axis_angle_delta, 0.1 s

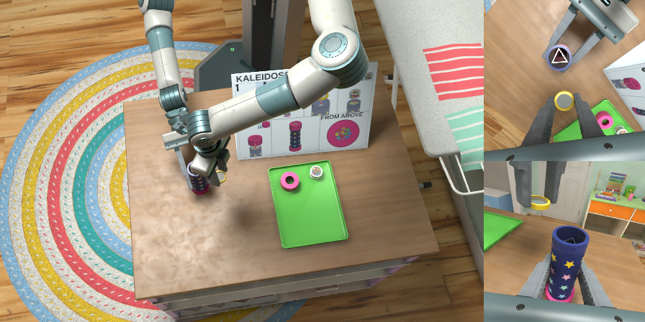R 648 364 75, 44 79 -42, 88 -48 0, 46. L 618 425 176, -3 10 -99, -95 -32 0, 36. Base. Camera 929 808 1395, -29 -28 -92, -67 74 -1

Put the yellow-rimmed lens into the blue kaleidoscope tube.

right position: 0.0 0.0 -0.1; rotation: -0.91 -0.41 0.02 0.1; gripper: 3.6
left position: 2.2 -6.2 0.7; rotation: 0.12 0.16 -0.98 2.6; gripper: 0.1
base: 0.0 0.0 0.0
